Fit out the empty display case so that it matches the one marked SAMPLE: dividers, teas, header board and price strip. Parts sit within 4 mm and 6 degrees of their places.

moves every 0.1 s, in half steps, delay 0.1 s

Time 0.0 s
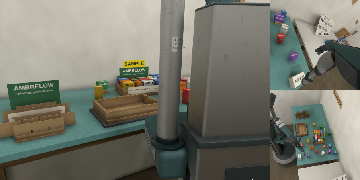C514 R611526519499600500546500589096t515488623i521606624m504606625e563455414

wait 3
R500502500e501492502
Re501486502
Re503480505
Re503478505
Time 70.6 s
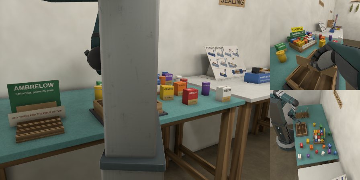C514 R475548458469575559581488557000t516541623i522556625m504555624e481436448

B521498459
B516499466
R500500500 B511499476
B506499485
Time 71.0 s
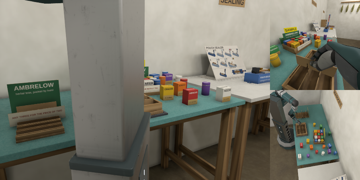C514 R477548458476575562587488548000t516541623i522556625m504555624e482436447

hold
R500500500
hold
hold
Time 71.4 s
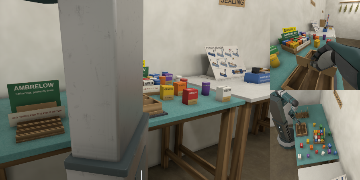C514 R477548458477575562587488547000t516541623i522556625m504555624e482436447

hold
hold
hold
R498514500502500498500
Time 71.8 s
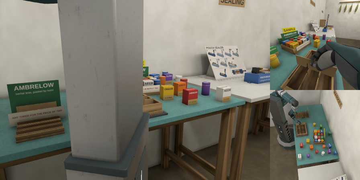C514 R477548458477575563588488547000t516541623i522556625m504555624e482436447

R496528500502498498500
R496532500502498498500
R498528502502498498500
R498524500
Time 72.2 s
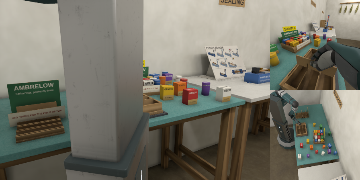C514 R477554459477574563587486547000t516541623i522556625m504555624e482441447

R498520500
R500516500
R500514500
R502510498
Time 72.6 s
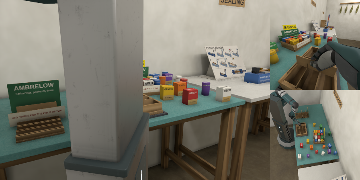C514 R477558459477574564587485548000t516541623i522556625m504555624e481446447

R502504496498500498500
R502504496
R500506498
R500510502
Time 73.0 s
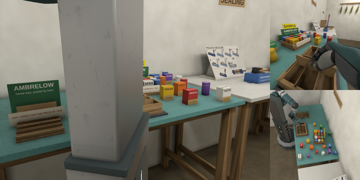C514 R477559458478574563586485548000t516541623i522556625m504555624e481447446

R498514504502500502500
R498510502
hold
hold
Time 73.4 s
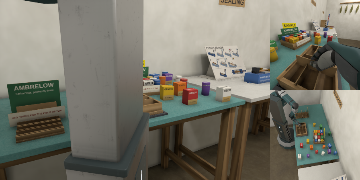C514 R477561459477574564587485548000t516541623i522556625m504555624e481450446

R500516500
R500534500
R498536500
R498528500
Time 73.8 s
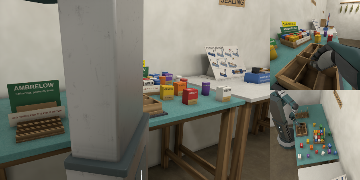C514 R477566459477574564587485548000t516541623i522556625m504555624e481453445

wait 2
R500500500
hold
Rt500504499i500497499m500498499
Rt500501500i500499500m500499500
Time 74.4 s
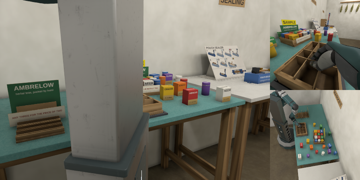C514 R476568459477574564587485548000t516541623i522556625m504555624e480456445

R502500500t500499500i500501500m500501500
Rt500498500i500503500m500503500
R500496500
R500474500
R494450504500496498500t500497500m500501500
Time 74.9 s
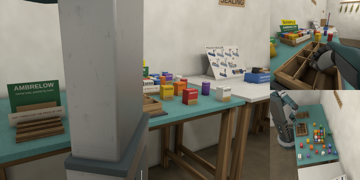C514 R477568459477574564587485548004t516539623i522559625m504557624e480456445

R469442525498484494500t499496501m500502501
R438448549496472492500t499495501i499501500m500502501
R415458564496464488500m500502501
R405466570497460486500m500502501
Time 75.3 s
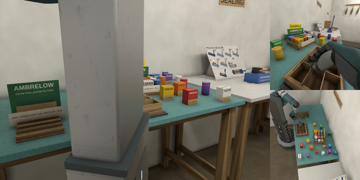C514 R471557463474576560581483557009t516536624i522560625m504559624e475444449

R403468570497460486500
R401466568498462488500t500499500
R396466562498462488500
R392468557499464486500
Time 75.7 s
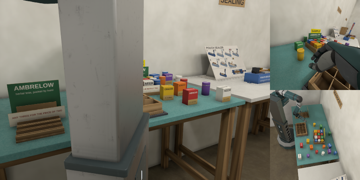C514 R451551477466580549560478577012t515534624i521560625m504561625e457432454

R390470547500464488500
R386470539500464488500
R383470531502466488500
R385472525502468490500
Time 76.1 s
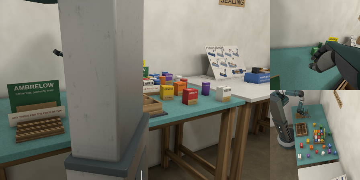C514 R428544487462584539535474590012t515533624i521560625m504561625e439422453

R395476518502470490500
R410478514502476492500
R432484509502482494500
R454490504502488496500
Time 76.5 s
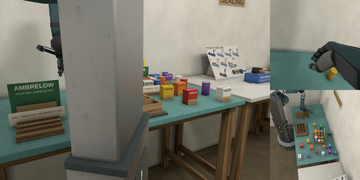C514 R407539491461586532513471595012t515533624i521560625m504561625e426415450

R476494503
hold
hold
hold
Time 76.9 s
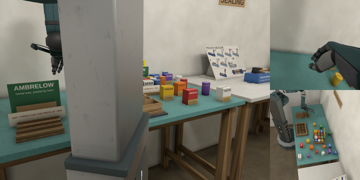C514 R401538492461587531508470595012t515533624i521560625m504561625e422414448

R498500498500500500500
hold
R498500498
R498500498
hold
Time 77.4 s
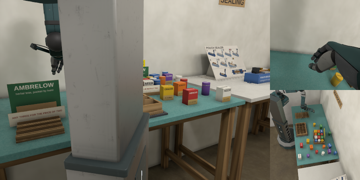C514 R400538492461587531507470595012t515533624i521560625m504561625e422414448

R500500500500500500500
R500500500
B500500502
B495500509
B486500523
B475499535
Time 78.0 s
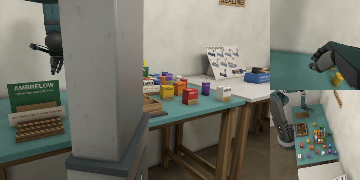C514 R399538491461587530506470595012t515533624i521560625m504561625e421414448

B466499543
R504498498 B460499550
R500500500 B456499559
R498500500 B455498564
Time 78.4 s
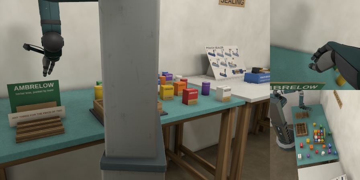C514 R394538478456587524492470595012t515533624i521560625m504561625e423414439

B456499563
B460499557
B466500549
B475500538
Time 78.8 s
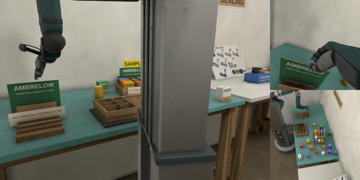C514 R392538461453587515473470592012t515533624i521560625m504561625e428414428

B485501522
hold
R497502501
hold
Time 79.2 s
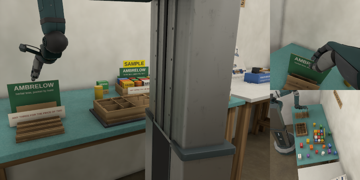C514 R393538454452587511467470589012t515533624i521560625m504561625e431414424

hold
hold
hold
R500500500
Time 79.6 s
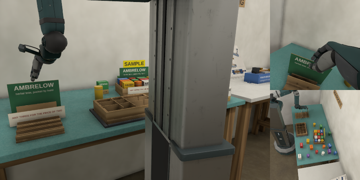C514 R393538454452587511467470589012t515533624i521560625m504561625e431414424

hold
hold
R501522498501500503500 B500500500
R501546498502502505500
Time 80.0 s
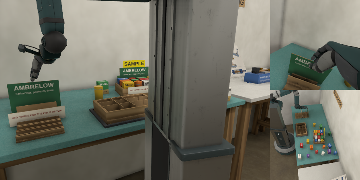C514 R392538454452587511467470589012t515533624i521560625m504561625e431414424

R503572499502504510500
R503588499502504512500
R505594498502504512500
R503588497504504510500
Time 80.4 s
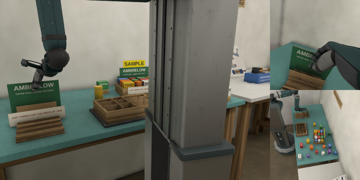C514 R392552454447584513470467590012t515533624i521560625m504561625e429430425

R503568497
R503548499
R502530501500500500500
R502520501
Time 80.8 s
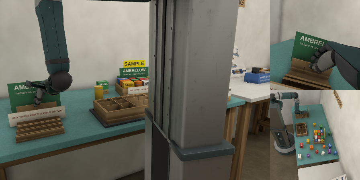C514 R393566454443581515473464589012t515533624i521560625m504561625e430447425

R500510500
hold
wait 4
R501500503
hold
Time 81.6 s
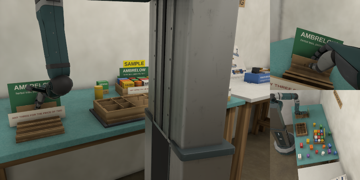C514 R393569454443581515473464589012t515533624i521560625m504561625e431450424

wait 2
Rt500505499i501498500m500497499
hold
Rt500505499m500497499
Rt500504499i500498500m500497499
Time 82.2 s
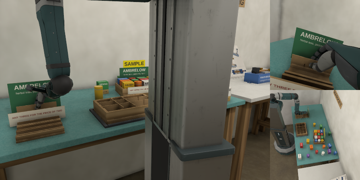C514 R393569454443581515473464589008t516536623i522559625m504559625e431450424

Rt501504499m500497499
Rt501504499i500498500m500497499
Ri500497499m500497499
Rt500503500
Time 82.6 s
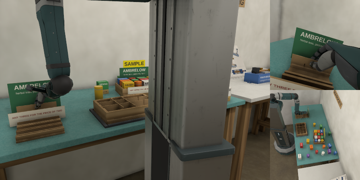C514 R393569454443581515473464589002t516540623i522557625m504556624e431450424

Ri499497499m500497499
Rm500497499
Ri499498500m500496498
hold
R502496501
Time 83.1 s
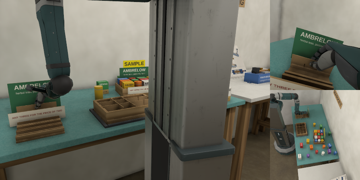C514 R393569454443581515473464589001t516540623i521556625m504555624e431450424

R502474501
R500446500
R499414502
R499390502
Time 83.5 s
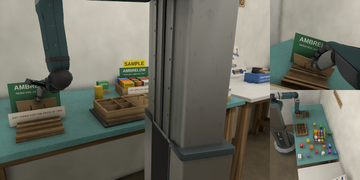C514 R393561454443581515473464589000t516539624i521555625m504554623e430445425

R500378500i500496499m501498500
R506380500500502500500
R537406511496510500500
R571440521492518499500i500496499m500497499
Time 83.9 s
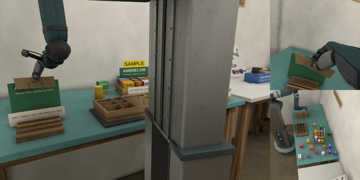C514 R394537454444581516474464590000t516539624i521554625m505553623e430421425

R600482526488524497500m500496498
R613514525487528499500
R617534516486530498500
R618542508486530498500
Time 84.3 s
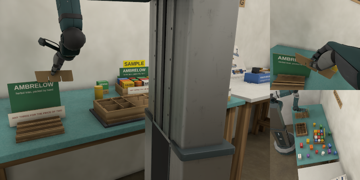C514 R416534459448583519491473596000t516538624i521554625m505552623e441412432

R618546502487530499500
R617546501487532499500
R607540499487530499500
R591534499489526500500
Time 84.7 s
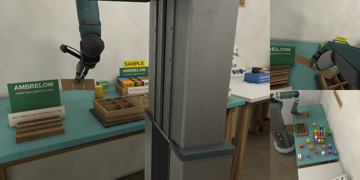C514 R439544460452585521512483598000t516538624i521554625m505552623e454419440

R568526498491520501500
R548518500496514500500
R526508500
R511502500498502499500
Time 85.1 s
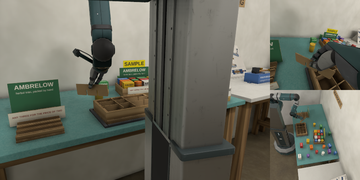C514 R452549459454586523525487596000t516538624i521554625m505552623e464424445

hold
hold
hold
hold
B500500497
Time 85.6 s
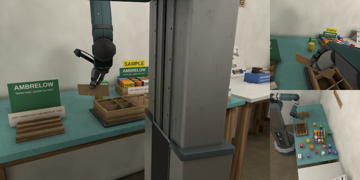C514 R453549459455586523525488596000t516538624i521554625m505552623e465424445

B502500490
B503500478
B505500466
B507500454
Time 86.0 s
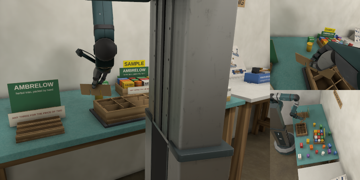C514 R456549461456586525529488595000t516538624i521554625m505552623e467424446

R502500501 B509500445
B510499436
R500500500500500500500 B510499430
R502500500 B511499425
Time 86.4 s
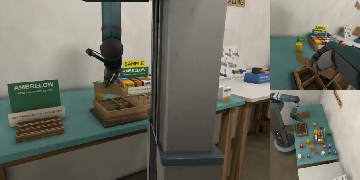C514 R469549467461586532545488589000t516538624i521554625m505552623e476424450

B512499422
B513499420
B513499420
B512499421
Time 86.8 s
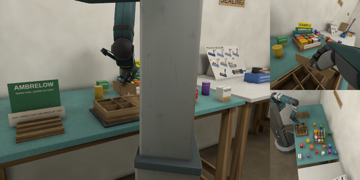C514 R488549472469586540564488576000t516538624i521554625m505552623e491424453

B511499424
B510499430
B510499437
B509499445
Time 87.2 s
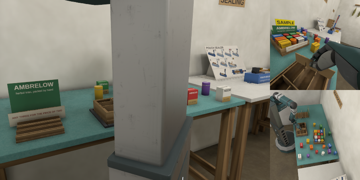C514 R506549472478586545579488560000t516538624i521554625m505552623e506424453

B507500455
R500500500 B505500466
R500500500 B503500477
B502500488
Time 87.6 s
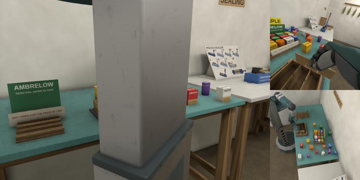C514 R516549470484586548586488550000t516538624i521554625m505552623e514424451

R498500501
hold
hold
R482500503501498502500
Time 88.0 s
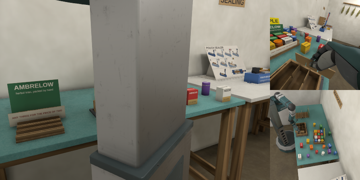C514 R517549470484586548586488549000t516538624i521554625m505552623e515424451

R460500508504494505500
R440502512508492508500
R436504514506490508500
R457518512504492505500
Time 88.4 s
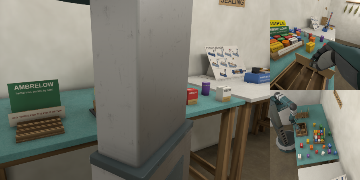C514 R508549472479584550584490553000t516538624i521554625m505552623e510426454

R483532505
R496524500
R500508500
hold
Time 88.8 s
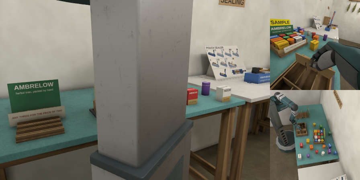C514 R504553473476583550583490555000t516538624i521554625m505552623e506431456

hold
R504504498497500499500
R505510496
R503514497497500499500
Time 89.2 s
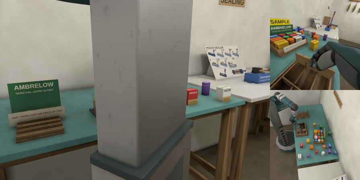C514 R504554473477584550583490555000t516538624i521554625m505552623e506431456

R502518499
R500520500
R498518501
R497510503
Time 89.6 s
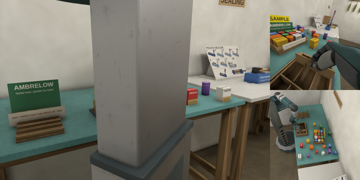C514 R505558472477584549583491555000t516538624i521554625m505552623e507435456

R497506503503500501500
R499504503
R501506502500500500500
R502508499
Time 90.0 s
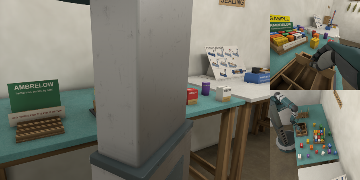C514 R504559473476583550583490555000t516538624i521554625m505552623e506437456

R501510497
R501508497
hold
hold
